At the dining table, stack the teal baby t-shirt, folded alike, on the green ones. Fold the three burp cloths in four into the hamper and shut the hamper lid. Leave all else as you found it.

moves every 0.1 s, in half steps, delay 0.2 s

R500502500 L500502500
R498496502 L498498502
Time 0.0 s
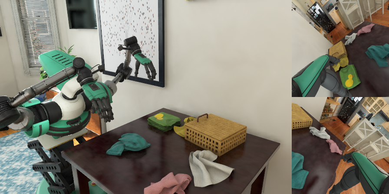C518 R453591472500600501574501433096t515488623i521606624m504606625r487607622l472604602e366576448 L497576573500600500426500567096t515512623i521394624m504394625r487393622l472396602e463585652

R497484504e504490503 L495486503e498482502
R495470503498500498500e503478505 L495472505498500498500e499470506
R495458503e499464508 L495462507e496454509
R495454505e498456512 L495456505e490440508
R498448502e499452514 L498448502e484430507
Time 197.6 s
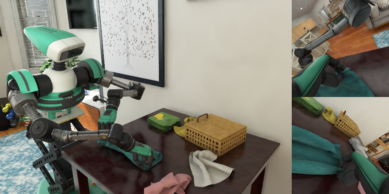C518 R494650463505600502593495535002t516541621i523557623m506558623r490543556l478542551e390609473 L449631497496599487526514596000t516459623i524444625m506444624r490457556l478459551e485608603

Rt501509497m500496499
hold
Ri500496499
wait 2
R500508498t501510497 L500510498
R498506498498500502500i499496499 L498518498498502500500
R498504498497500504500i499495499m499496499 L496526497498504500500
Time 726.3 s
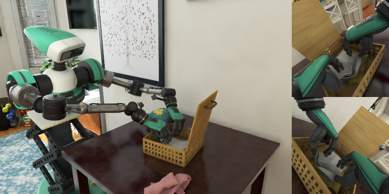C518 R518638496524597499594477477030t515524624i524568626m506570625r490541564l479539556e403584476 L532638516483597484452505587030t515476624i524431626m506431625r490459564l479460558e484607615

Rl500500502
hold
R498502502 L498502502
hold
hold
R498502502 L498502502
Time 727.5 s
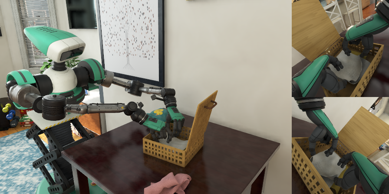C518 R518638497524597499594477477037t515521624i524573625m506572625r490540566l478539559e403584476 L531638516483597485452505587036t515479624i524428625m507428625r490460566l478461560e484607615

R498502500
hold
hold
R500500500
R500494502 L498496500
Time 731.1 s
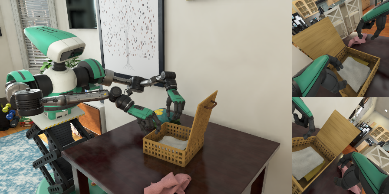C518 R503614473525597495591475466037t515521624i524573625m506572625r490540566l478539559e386572460 L532615519483597484452505587036t515479624i524428625m507428625r490460566l478461560e487600614

R472512438498510500500e471504483
R475522437498510500500e474506485
R477526435498508500500e474506487
R477526435498508500500
R477536437498508502500 L498502502
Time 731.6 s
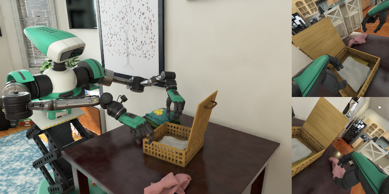C518 R495617455524597491587474459037t515521624i524573625m506572625r490540566l478539559e377573454 L532616519483597485452505587036t515479624i524428625m507428625r490460566l478461560e487600614

R482538440498508500500
R485534447498508500500
R489528457498506500500
R493520470498504500500
R495512485
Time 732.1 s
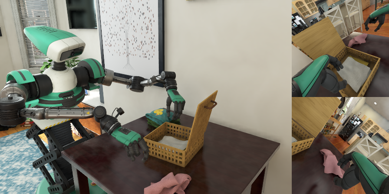C518 R490624440524596488585473454037t515521624i524573625m506572625r490540566l478539559e372578452 L532615519483597484452505587036t515479624i524428625m507428625r490460566l478461560e487600615

R497506495
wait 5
R500500502
hold
R500500500
hold
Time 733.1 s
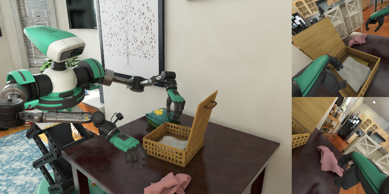C518 R489628434523596486583473452037t515521624i524573625m506572625r490540566l478539559e372579452 L532615519483597484452505587036t515479624i524428625m507428625r490460566l478461560e487600615

hold
R506502501498502500500t500495500i500506500m500506500
R512502500498502498500t500489500i500511500m500511500
R518504499499502496500t500484500i500515500m500516500
R521504498497504495500t500483500i500516500m500516500e519496507
R525504496497504495500
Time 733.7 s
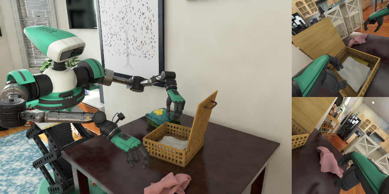C518 R491628434524596485583472451052t515514624i524581626m506581625r490540566l478539559e373579453 L532615519483597484452505587036t515479624i524428625m507428625r490460566l478461560e487600615

R527506497497504495500
R525508496497504495500
R525508496495504493500
R525510496495504493500
R523512496497504495500
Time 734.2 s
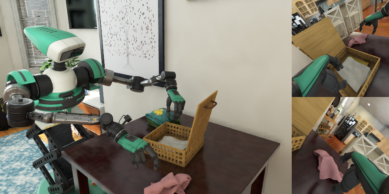C518 R498629433528594482579467449080t515499624i524594626m507594625r490540566l478539559e379580455 L532615519483597484452505587036t515479624i524428625m507428625r490460566l478461560e487600615

R523512494497504493500
R523512494495506493500
R521514496495506495500
R521514496497504495500
R519514493495504493500
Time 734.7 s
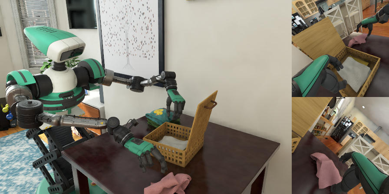C518 R504632431532592478576461447080t515499624i524594626m507594625r490540566l478539559e385584460 L532615519483597484452505587036t515479624i524428625m507428625r490460566l478461560e487600615

R518516493495504493500
R517518495495504493500
R517520495495504493500
R515522495495502493500
R513518494495502495500
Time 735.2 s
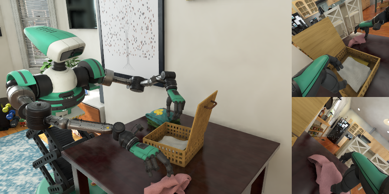C518 R509635430536589473571455446080t515499624i524594626m507594625r490540566l478539559e391588464 L532615519483597484452505587036t515479624i524428625m507428625r490460566l478461560e487600615

R509516496497502495500
R506512499497502495500
R502508498
hold
hold
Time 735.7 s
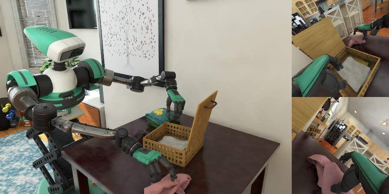C518 R513640428539586469568450446080t515499624i524594626m507594625r490540566l478539559e394592469 L532615519483597484452505587036t515479624i524428625m507428625r490460566l478461560e487600615

R500502500
hold
R500506500
R500508500
R500510500
R500510500
R500510500
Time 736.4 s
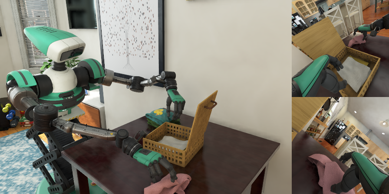C518 R513641428539586469568450446080t515499624i524594626m507594625r490540566l478539559e395593469 L532615519483597484452505587036t515479624i524428625m507428625r490460566l478461560e487600615

R500508500
R500510500
R500510500
R500510500
R500510500
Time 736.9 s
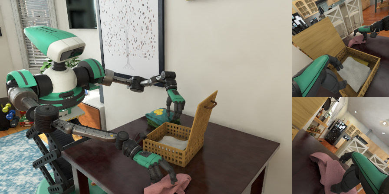C518 R513643428539586469568450446080t515499624i524594626m507594625r490540566l478539559e395594470 L532615519483597484452505587036t515479624i524428625m507428625r490460566l478461560e487600615

R500510500
R500510500
R500502500
hold
hold
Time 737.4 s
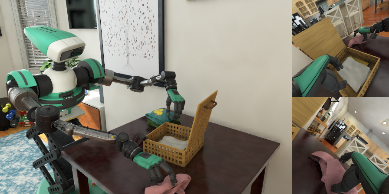C518 R513645429539586469568450446079t515500624i524594626m507594625r490540566l478539559e396595471 L532615519483597484452506587036t515479624i524428625m507428625r490460566l478461560e487600615

hold
hold
hold
R500502500
hold
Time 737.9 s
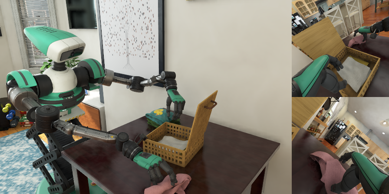C518 R513644428539586469568450446079t515500624i524594626m507594625r490540566l478539559e396595471 L532615519483597484452505587036t515479624i524428625m507428625r490460566l478461560e487600615

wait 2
R500504500t501499500
R500506500
R500506502
R497506506500498500500
R492506511
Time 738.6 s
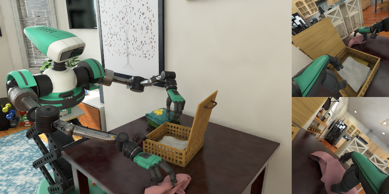C518 R513644428539586469568450446079t515500625i524594626m507594625r490540566l478539559e396595471 L532615519483597484452505587036t515479624i524428625m507428625r490460566l478461560e487600615

R487506518500498500500t500497499
R482506523500496500500
R477506526500496500500t500495499
R475506528500494500500
R475506528500494500500t500494500
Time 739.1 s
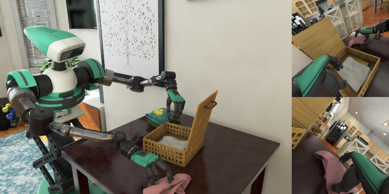C518 R510645433540586469569450448077t515502624i524594626m507594625r490540566l478539559e391595467 L532615519483597484452505587036t515479624i524428625m507428625r490460566l478461560e487600615

R475506528502496500500
R475506528502494500500
R473508528500494500500t501494499
R473508526500496500500t501494499
R473508526500496500500
